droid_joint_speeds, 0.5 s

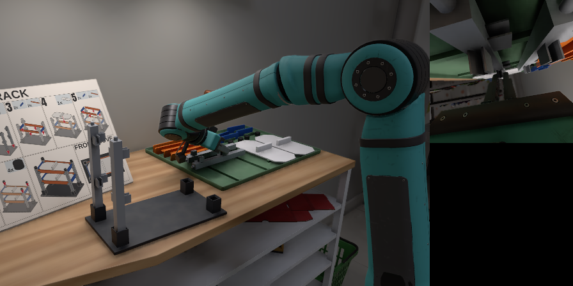R joints 19 8 107 -58 82 115, 593 -381 48, -36 -77 -53, 90 -43 0, 10. Camera 220 653 446, 34 -88 -33, -93 -38 4

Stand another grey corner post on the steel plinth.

[-0.06, -0.10, -0.21, 0.33, 0.30, -0.60, 1.00]
